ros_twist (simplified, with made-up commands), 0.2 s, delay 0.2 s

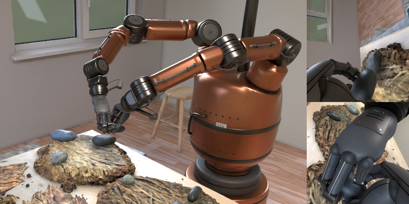R 613 -153 150, -5 3 -100, 54 84 0, 29, tips 12 20 104, 20 63 105, 4 60 105, -9 35 47. L 593 -134 153, 41 -27 -87, 57 82 1, 44, tips 14 -13 104, 20 -69 105, 6 -71 106, -9 -36 47. Camera 1398 779 697, -70 -63 -34, -68 73 5

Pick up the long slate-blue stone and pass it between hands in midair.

right_twist: {linear: {x: 0.000, y: 0.000, z: 0.000}, angular: {x: 0.00, y: 0.00, z: 0.00}}
right_gripper: {position: 0.014}
right_thumb: {thumb_x: 0.000, thumb_y: 0.000, thumb_z: 0.000}
right_index: {index_x: 0.000, index_y: 0.000, index_z: 0.000}
right_middle: {middle_x: 0.000, middle_y: 0.000, middle_z: 0.000}
right_ring: {ring_x: 0.000, ring_y: 0.000, ring_z: 0.000}
left_twist: {linear: {x: -0.010, y: 0.011, z: 0.018}, angular: {x: 0.00, y: 0.00, z: 0.00}}
left_gripper: {position: 0.055}
left_thumb: {thumb_x: 0.000, thumb_y: 0.000, thumb_z: 0.000}
left_index: {index_x: 0.000, index_y: 0.007, index_z: 0.001}
left_middle: {middle_x: 0.000, middle_y: 0.008, middle_z: 0.000}
left_ring: {ring_x: 0.000, ring_y: 0.008, ring_z: 0.007}
